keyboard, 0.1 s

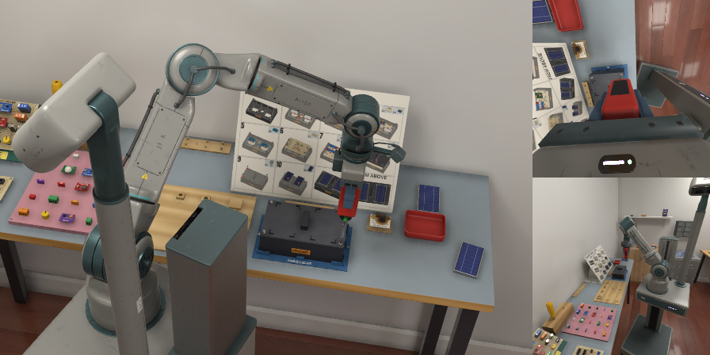R 219 1231 1256, -1 100 1, -17 0 -98, 42. Base. Camera 1453, 2 69 73, 100 -3 0

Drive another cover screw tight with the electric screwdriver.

> f1 x10
